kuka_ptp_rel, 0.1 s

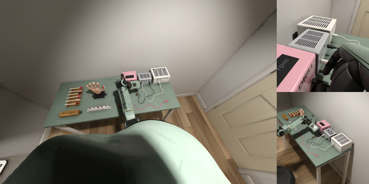R joints -43 20 81 -42 -81 109, 637 325 53, 42 27 -87, 55 -83 0, 12, tips 22 34 129, 23 78 130, 8 52 88, -13 49 78. Torso joints 646. Base. Head 25 56. Camera 95 31 834, 50 24 -83, 43 -90 0

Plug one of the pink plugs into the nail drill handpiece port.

PTP_REL {A1 -0.10, A2 -0.62, A3 2.17, A4 0.09, A5 -1.22, A6 -0.98}
GRIP(11.8)
